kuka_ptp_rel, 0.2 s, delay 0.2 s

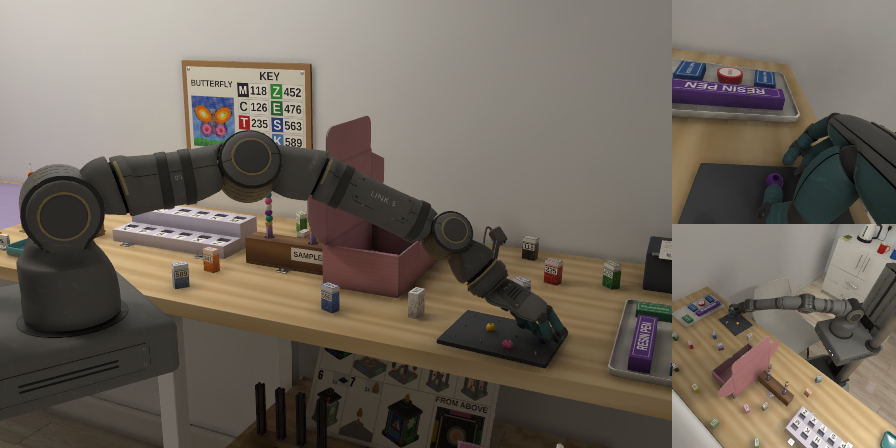R joints 11 76 -33 47 -1 23 93, 666 -334 19, 53 -1 -85, -1 -100 0, 14, tips 14 21 91, 15 58 92, 5 36 62. Torso joints 502. Base. Camera -170 -1005 498, 54 80 -28, 83 -56 -1

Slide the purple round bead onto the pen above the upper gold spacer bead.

PTP_REL {A1 -0.02, A2 0.01, A3 -0.02, A4 0.08, A5 0.02, A6 -0.08, A7 0.01}
GRIP(14.0)
